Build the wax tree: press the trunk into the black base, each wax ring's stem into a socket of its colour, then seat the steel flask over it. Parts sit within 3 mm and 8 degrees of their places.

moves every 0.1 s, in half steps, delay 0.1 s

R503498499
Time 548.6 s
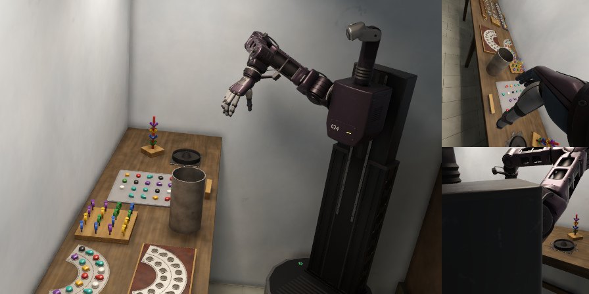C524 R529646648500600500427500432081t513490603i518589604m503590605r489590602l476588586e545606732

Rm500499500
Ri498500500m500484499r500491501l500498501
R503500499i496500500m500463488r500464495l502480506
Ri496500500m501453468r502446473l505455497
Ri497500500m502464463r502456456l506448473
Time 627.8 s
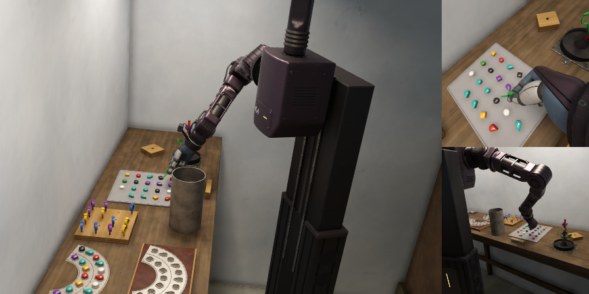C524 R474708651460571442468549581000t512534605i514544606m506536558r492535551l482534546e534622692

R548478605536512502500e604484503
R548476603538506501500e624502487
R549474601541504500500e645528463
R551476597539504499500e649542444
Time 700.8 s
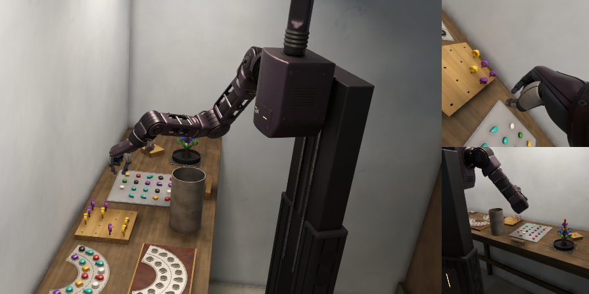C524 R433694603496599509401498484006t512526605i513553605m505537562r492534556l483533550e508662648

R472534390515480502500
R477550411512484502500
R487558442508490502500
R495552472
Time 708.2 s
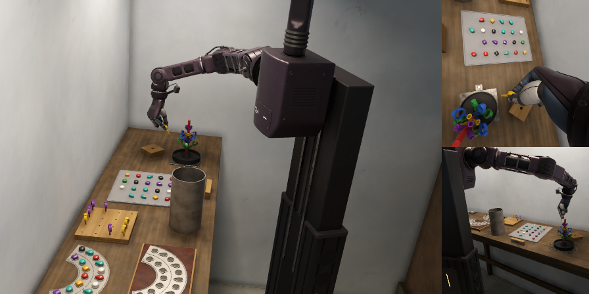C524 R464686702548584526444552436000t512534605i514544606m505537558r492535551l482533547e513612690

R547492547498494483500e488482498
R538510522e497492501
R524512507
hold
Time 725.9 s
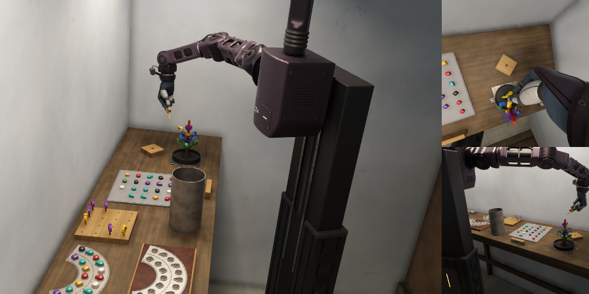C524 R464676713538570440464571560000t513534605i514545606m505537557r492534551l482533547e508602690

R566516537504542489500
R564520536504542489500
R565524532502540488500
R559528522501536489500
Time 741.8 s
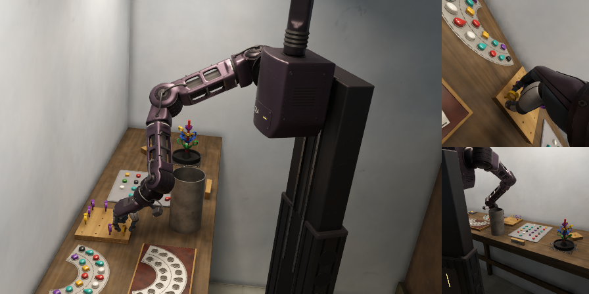C524 R448716558497598521401500485012t512522604i513556606m505537563r492533555l482533550e469629605

hold
Rt500505500i500494500
hold
Rt500505500i500493500
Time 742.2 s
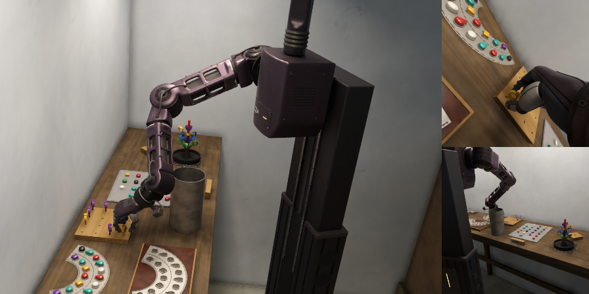C524 R448716558497598521401500485007t512525604i513552606m505537563r492533555l482533550e469629605

Rt500504500i501493500
Rt500504500i501493500
Rt500504500i501493499
Rt500504500
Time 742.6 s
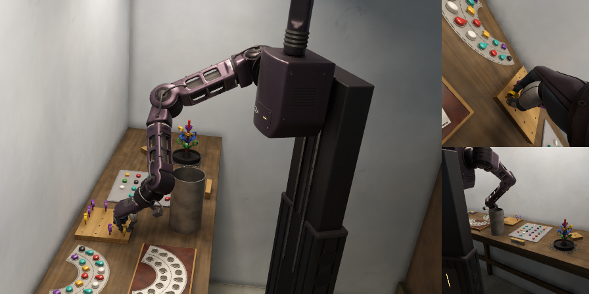C524 R448716558497598521401500485000t513530604i514545606m505537563r492533555l482533550e469629605

Rt500505500i500498499
R503498499t500505500
R503488499t501503499i501496499
R503474499t501503498i501494498m500500498r500501498l501500498
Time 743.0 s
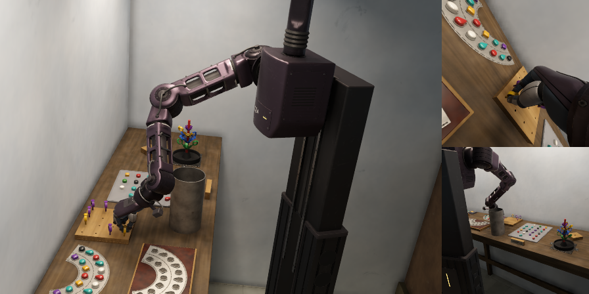C524 R448716558497598521401500485000t512533605i514544605m505537563r492533555l482533550e469629605

R503458499t500503498i501493498m500500497r500500498e484470507
R503450499r500500498e483464509
R501454498m500500497r499500498l500500498e486466508
R501464498
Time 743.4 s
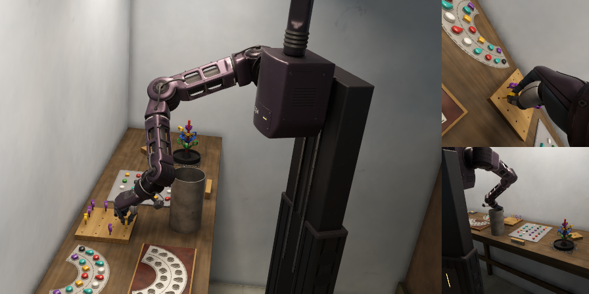C524 R448707558497598521401500485000t512532604i514541605m505537559r492534553l482533548e467623607

R503480499m500500498
Rr500501499
hold
hold
R506480494498500499500
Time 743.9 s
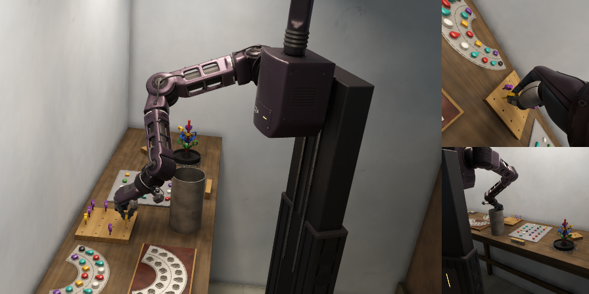C524 R448704558497598521401500485000t512532604i514541605m505537558r492535551l482533547e466621607

R512462486493500496500
R526452466485502489500e489466503
R541456447476502482500e491462488
R554462434470502476500e493470487
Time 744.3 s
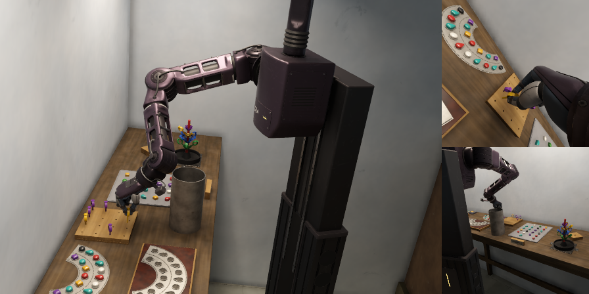C524 R452697553503599512401505486000t512532604i514541605m505537558r492535551l482533547e464616607

R556466429466502474500e498486496
R558470430466502474500e500500500
R558472430465502473500e503510499
R558474430465502473500
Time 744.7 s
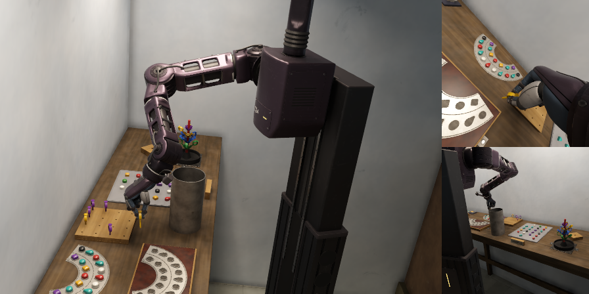C524 R463691539520598490403518485000t512532604i514541605m505537558r492535551l482533547e464615607

R558472430465502473500
R554474434465502476500
R545474440465504476500
R530474455464508478500
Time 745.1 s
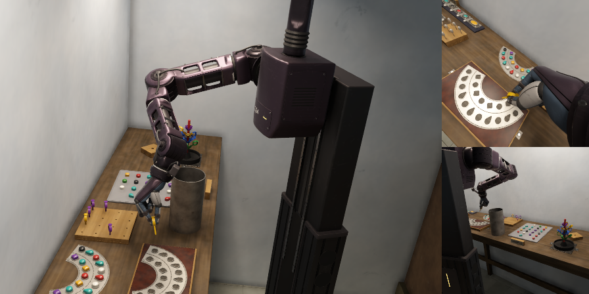C524 R473686525535588468407530481000t512532604i514541605m505537558r492535551l482533547e465619607

R514474471464512478500
R497474489465518480500
R483476502467522481500
R471476516469524482500
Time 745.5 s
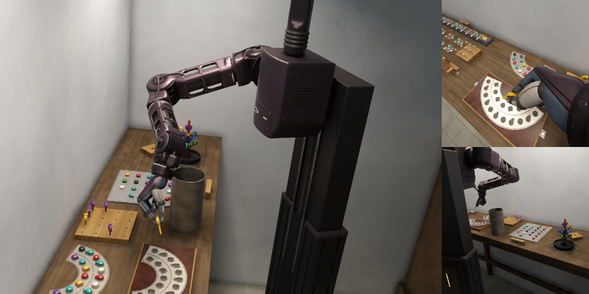C524 R473681521541573446409538483000t512532604i514541605m505537558r492535551l482533547e466624614

R464478523469526485500
R457480531469528485500
R453482538471530486500
R454484545473532487500
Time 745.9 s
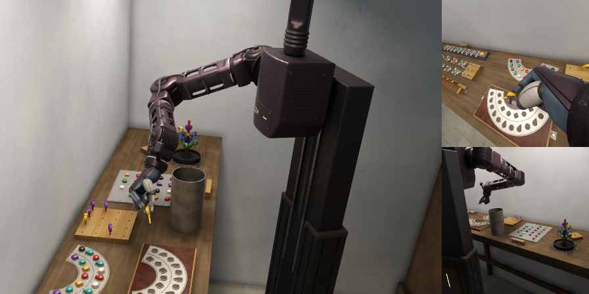C524 R465676526536556426411545491000t512532604i514541605m505537558r492535551l482533547e469629627

R456488553476534486500e523520573
R458496570479536488500t501505499e531522579
R461506586483536490500e538520588
R471518603490536494500
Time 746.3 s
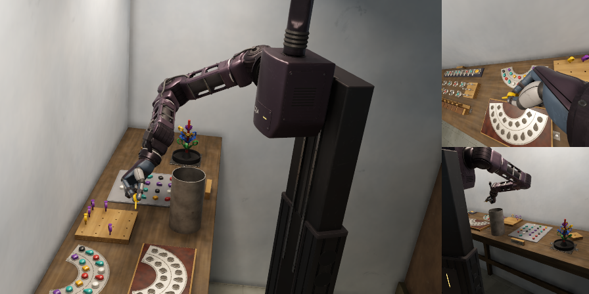C524 R457674536523544413414551502000t512531604i514541605m505537558r492535551l482533547e472632638

R482528614496534495500
R488534619502534497500e568524591
R490536619505532496500e575522583
R490538619505532496500e580522577
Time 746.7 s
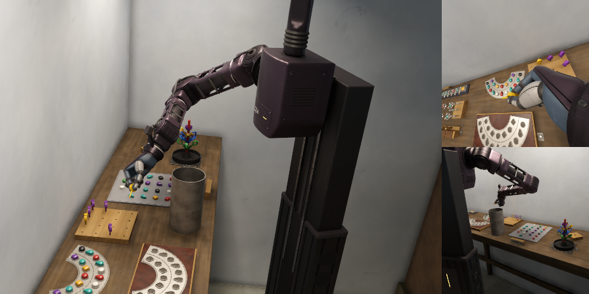C524 R452680561502541409419554523000t512531605i514541605m505537558r492535551l482533547e487638659

R489536618504532498500e581516571
R489538618504532498500e583514565
R489536618504532498500e580508557
R490538619505532496500e580504550
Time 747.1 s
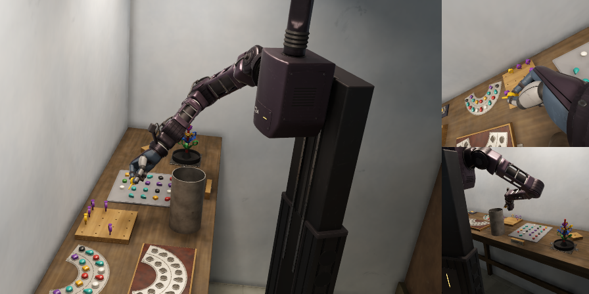C524 R450687581487543411426555538000t512531605i514541605m505537558r492535551l482533547e498640669

R490536619506532497500e579502543
R499532619508532498500e580500538
R508524620510530499500e580494538
R523514618513528498500e584486538
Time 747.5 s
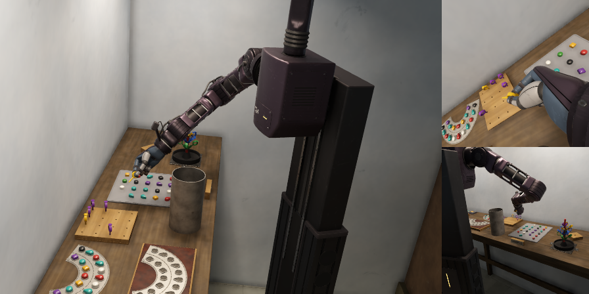C524 R448694607468548418437554556000t512531605i514541605m505537558r492535551l482533547e517640679

R536502615517526498500e588480536
R551492609521522496500e592476532
R558488604523520497500e600476527
R561484603523518497500e603474521
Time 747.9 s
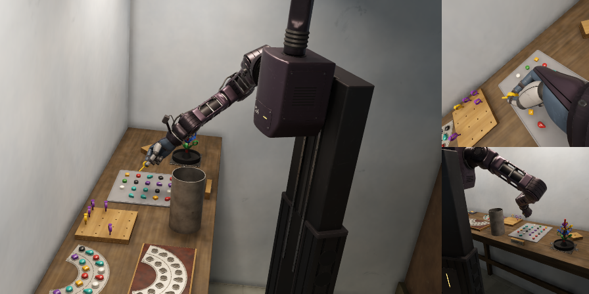C524 R455693627459557429447549569000t512531605i514541605m505537558r492535551l482533547e529636684

R560484601523518497500e603476512
R561484599521518496500e605480502
R560484598521520496500e611490487
R560484598521520496500e613498474
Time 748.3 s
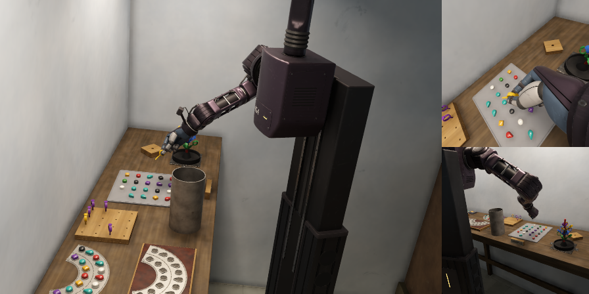C524 R466691647453567442456539581000t512531605i514541605m505537558r492535551l482533547e548631687

R558486597522518498500e609506461
R559486595522518498500e603510452
R557486594520518497500e591512448
R554486592521518496500e579516446
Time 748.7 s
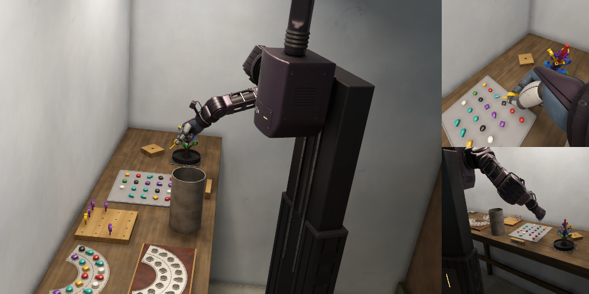C524 R478688667449575458467528590000t512531605i514541605m505537558r492535551l482533547e569631681

R554486592521518496500e566522441
R553486590520518497500e556526437
R551486589520518497500e546530439
R551486589520516497500e533534441
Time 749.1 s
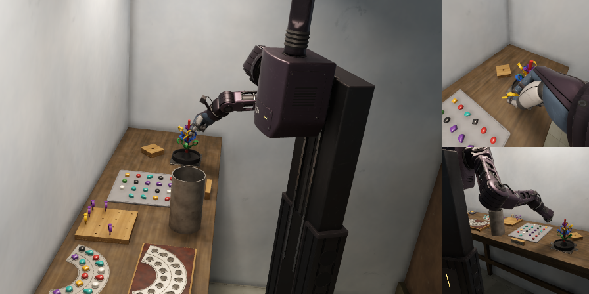C524 R488685685447580474478517596000t512531605i514541605m505537558r492535551l482533547e582634670

R549488588518518496500e523538444
R546492586518516496500e510542450
R536500578517516498500e495542460
R514512556513512498500e483538477
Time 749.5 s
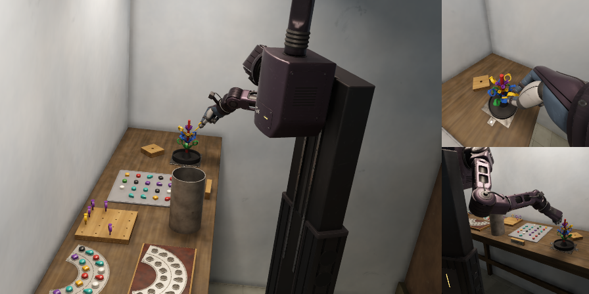C524 R498684705446584491490505599000t512531605i514541605m505537558r492535551l482533547e587643658

R492520530
R484518507
R489508499503500499500
hold
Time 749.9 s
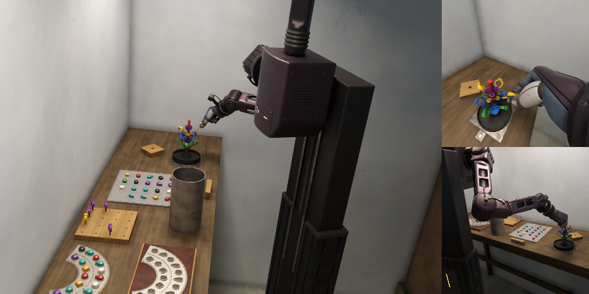C524 R497687709447584494493502600000t512531605i514541605m505537558r492535551l482533547e584647657

hold
hold
hold
hold
R495500497
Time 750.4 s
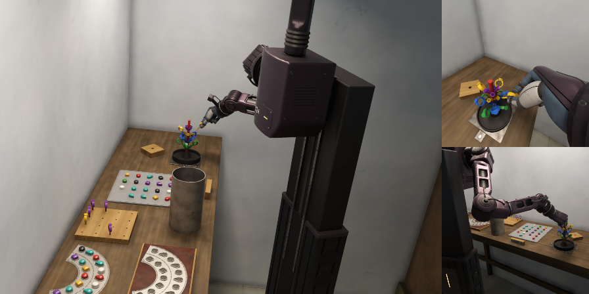C524 R497687709447584495493501600000t512531605i514541605m505537558r492535551l482533547e584647657

hold
hold
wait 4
R490502494
R483508493
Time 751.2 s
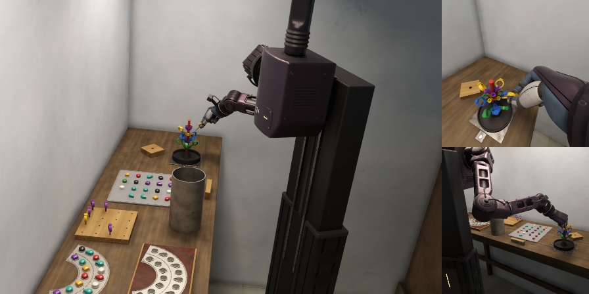C524 R497687709447584495493501600000t512531605i514541605m505537558r492535551l482533547e583647657

R482512495
R488512500
R494512503
R495512504
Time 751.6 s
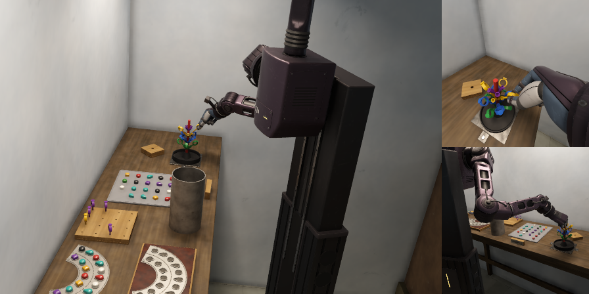C524 R494689709447584495493501600000t512531605i514541605m505537558r492535551l482533547e581649657

R493510501
R490506497
R491504495
hold
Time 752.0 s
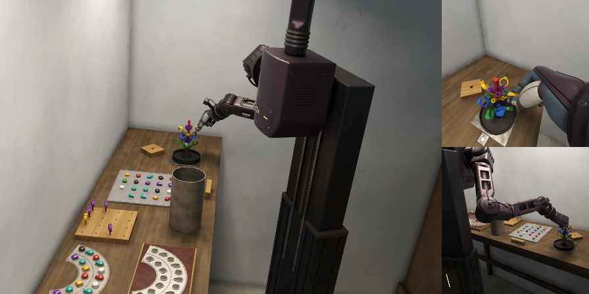C524 R493691709447584495493501600000t512531605i514541605m505537558r492535551l482533547e579650657

hold
hold
hold
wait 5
R495506497
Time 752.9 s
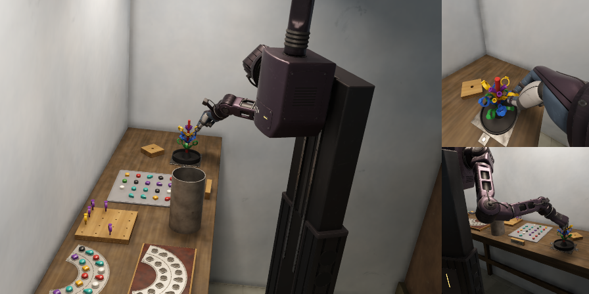C524 R493691709447584495493501600000t512531605i514541605m505537558r492535551l482533547e579650657

R488510498
R488510498
hold
Rt501506498
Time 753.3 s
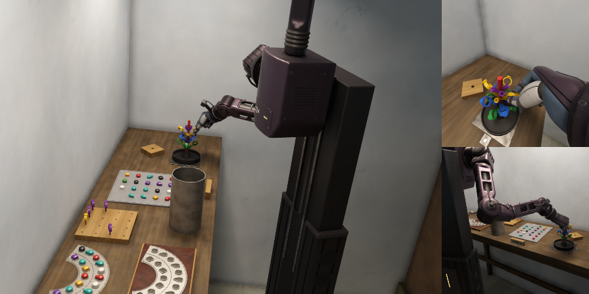C524 R491693709447584495493501600000t512531605i514541605m505537558r492535551l482533547e578652657

hold
hold
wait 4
Rt500503499i500498499
Rt500499500i500501500
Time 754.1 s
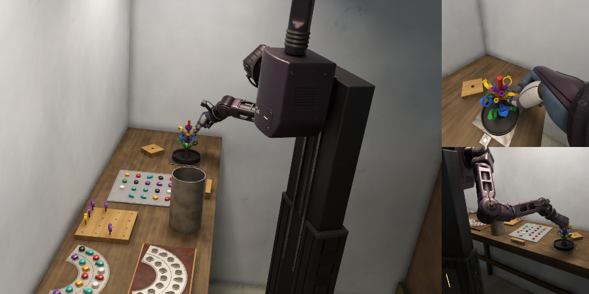C524 R492693709447584495493501600000t513532604i514541605m505537558r492535551l482533547e578652657

Rt500498500i500503501
Rt500497500i499505501
Rt500494500i498514501m500500501r500500501l500500501
Rt500497500i498516500m500500503r500500502
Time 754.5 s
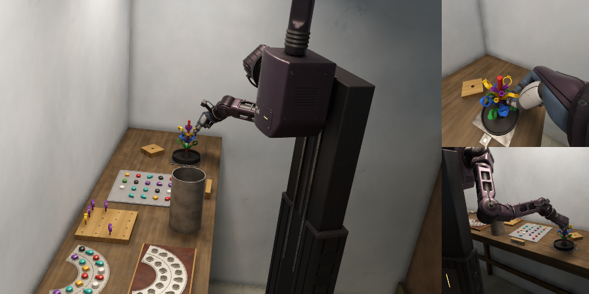C524 R492693709447584495493501600000t512528605i514541605m505537558r492535551l482533547e578652657

Rt500499500i498516498m500500504
Ri499507499m500500502r500500502l500500501
Ri500499501m500500502l500500501
Ri500496501r500500502l500500501
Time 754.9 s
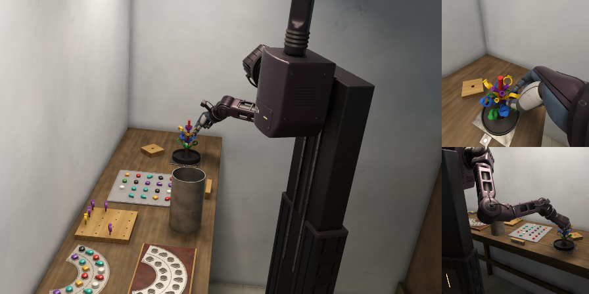C524 R491693709447584495493501600008t512526605i512557604m505537561r492534553l482533548e577652657

Rl500500501
Rl501500501
R506488497i500499500r500499501
R520472497i500499500l501500501
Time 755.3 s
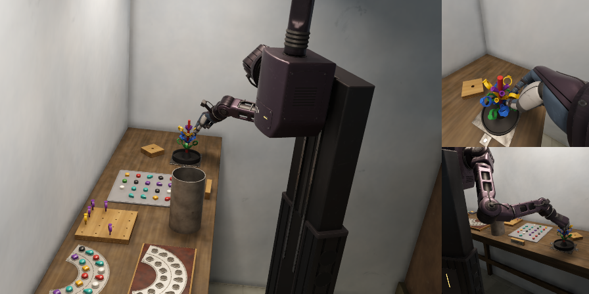C524 R492692709447584495493501600006t512526605i513553605m505537562r492534555l482533549e578651657

R524456490502496501500
R517444478504488500500
R489448459509478500500
R454464439513470501500e502490513
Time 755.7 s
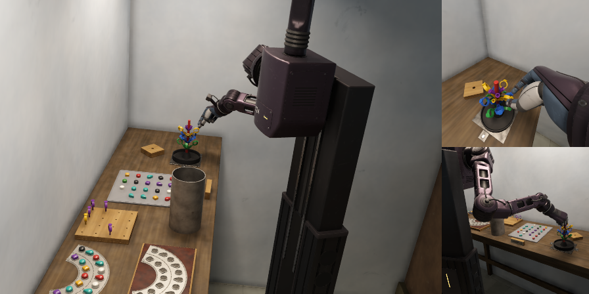C524 R495683706447585494486499599006t512526605i513552605m505537562r492534556l482533550e584646658

R428482427517464503500e481506512
R418488422519462504500e471514516
R418488422519460504500e465514517
R418486422519460504500
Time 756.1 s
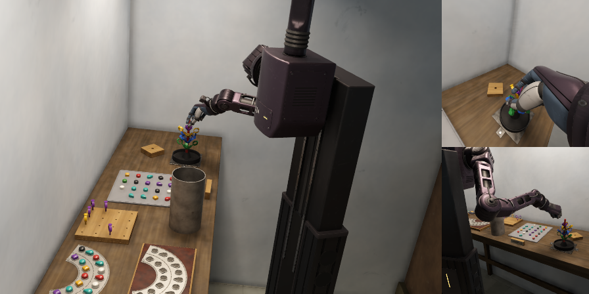C524 R480680692447585491463487592006t512526605i513552605m505537562r492534556l482533550e579648660

R420486423517460503500
R418488422517460503500
R416488421518460501500
R418488422519460504500
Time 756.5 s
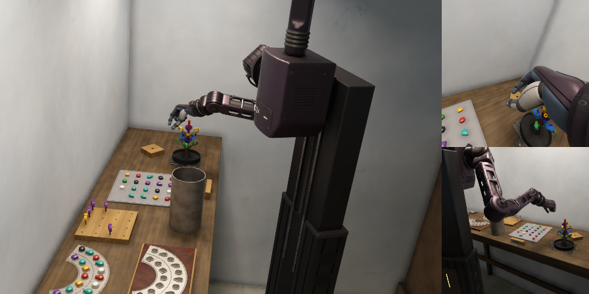C524 R465678678449585487441476577006t512526605i513552605m505537562r492534556l482533550e569651665

R419488420519460504500e430502534
R420490418519460504500
R422492415518462501500
R425496409519462499500
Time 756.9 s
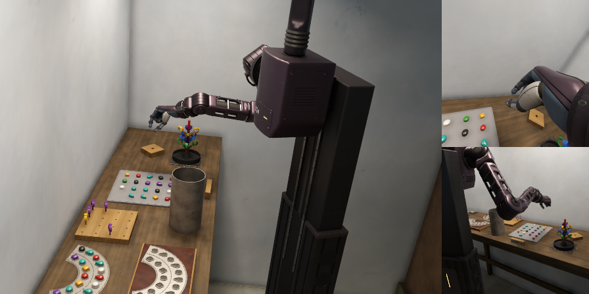C524 R450676662451586485424467556006t512526605i513552605m505537562r492534556l482533550e555652670

R429500402520462497500
R432504397522462498500
R437510391523462497500e405502501
R443516385524464495500
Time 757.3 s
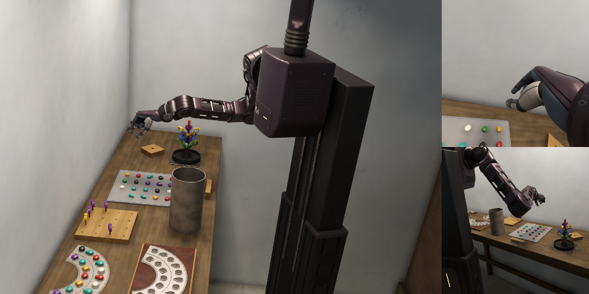C524 R438677646456588486414462534006t512526605i513552605m505537562r492534556l482533550e542653671

R452522381523466492500
R459526378521470491500
R465532375521472491500
R470536375521474491500
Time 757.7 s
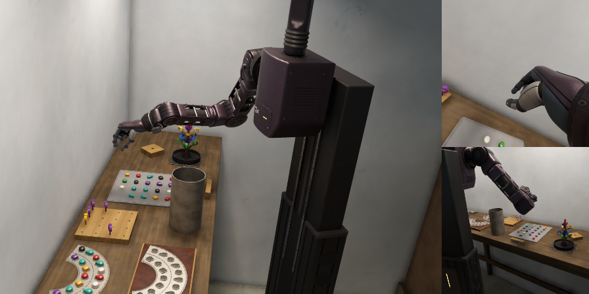C524 R428682622464593492407464507006t512526605i513552605m505537562r492534556l482533550e521657664

R472536374523474492500
R474536375522474489500
R474536375522474489500
R475536378522474489500
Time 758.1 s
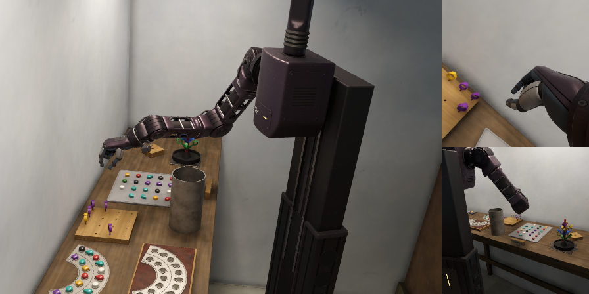C524 R423690599471596500405471486006t512526605i513552605m505537562r492534556l482533550e508662648

R473536377523474492500
R475536378523474492500
R478546389518478492500
R483558408516482493500
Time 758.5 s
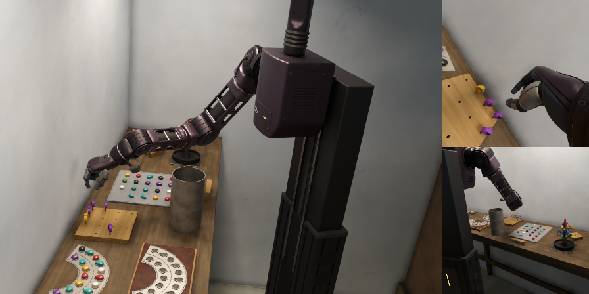C524 R418697576475596510408480466006t512526605i513552605m505537562r492534556l482533550e497661629

R490562441509488496500
R498556471e493496468
R501536494500498500500
R504518500
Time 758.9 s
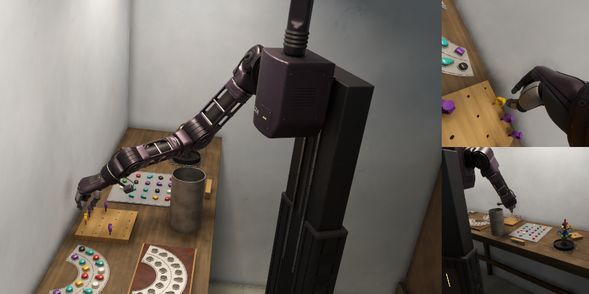C524 R416708569477596513410483461006t512526605i513552605m505537562r492534556l482533550e494660621

hold
R503500499
hold
R501502498t501496500i500504500
R503516499
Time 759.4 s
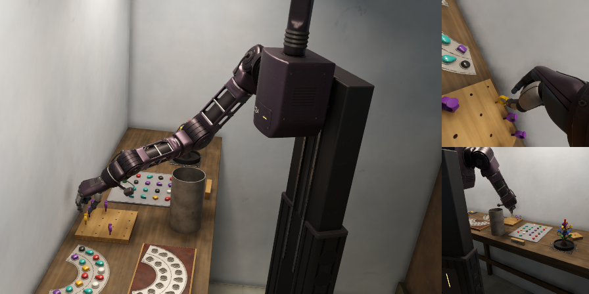C524 R416708569477596513410483461006t512526605i513552605m505537562r492534556l482533550e494660621

R505530498t500496500
R506538497
R506536497
R504522498
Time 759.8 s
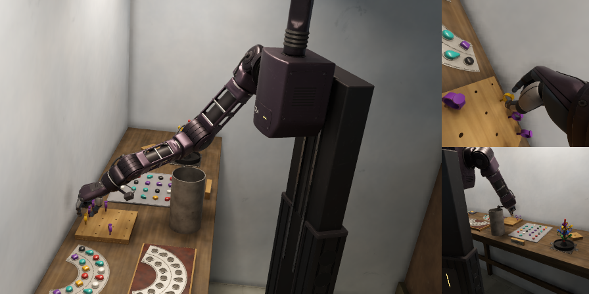C524 R417713569477596513410483461012t513522605i513556605m505537562r492534556l482533550e495661619

R503508499
hold
hold
hold
hold
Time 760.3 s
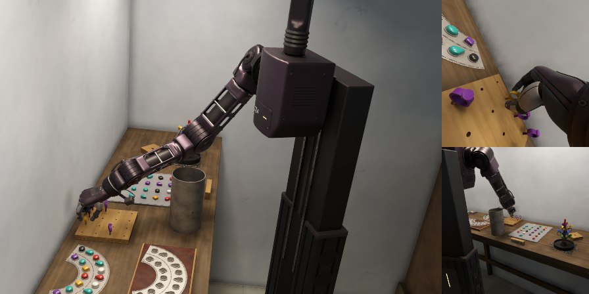C524 R417716569477596513410483461012t513522605i513556605m505537562r492534556l482533550e496661618

hold
R505498498
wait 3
Rt500506500i500496500
hold
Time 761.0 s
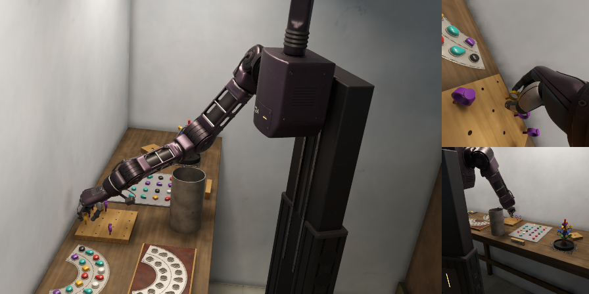C524 R417716569477596513410483461011t513523605i513556605m505537562r492534556l482533550e496661618

Rt500506500i500495500
Rt500505500i500495500
Rt500505500i500495500
Rt500505500i501495500
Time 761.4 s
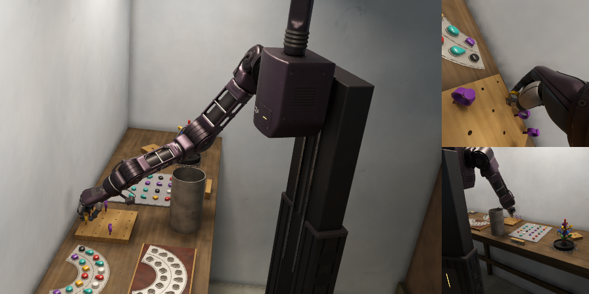C524 R417716569477596513410483461001t513530605i513549605m505537562r492534556l482533550e496661618

Rt500505500i501495500
Rt500505500i501495500
R501496498t500503500
R501486498t500504498i500495498m500500499r500500498l500500499
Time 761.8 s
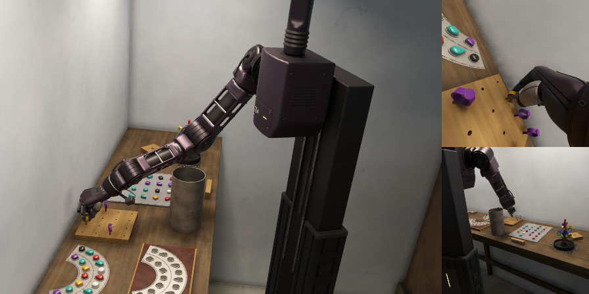C524 R417716569477596513410483461000t513535605i514546606m505537562r492534556l482533550e496661618

R503472499m500500497l500500498
R503456499t501507498i501493498r500500497
R503450499m500500497l500500498
R501456498r500500498
